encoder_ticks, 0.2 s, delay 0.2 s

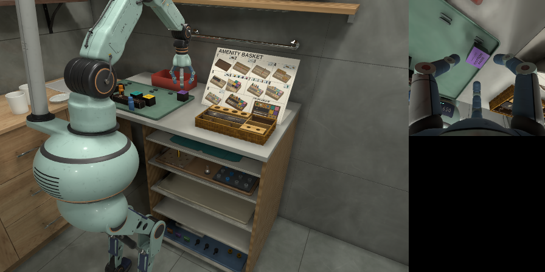R joints -2 32 88 -1 51 92, 537 14 929, 0 -1 -100, 0 -100 1, 70, tips 0 -43 147, 38 21 147, -37 21 146. Torso joints 265. Base. Camera -613 -718 1390, 77 40 -50, 47 -88 2
2030,2416,3051,2040,2631,3096,70,0,-43,147,38,21,147,-37,21,146,265,0,0,2048

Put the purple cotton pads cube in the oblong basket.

2030,2426,3051,2040,2623,3098,70,0,-44,147,37,21,147,-37,21,146,265,0,0,2048
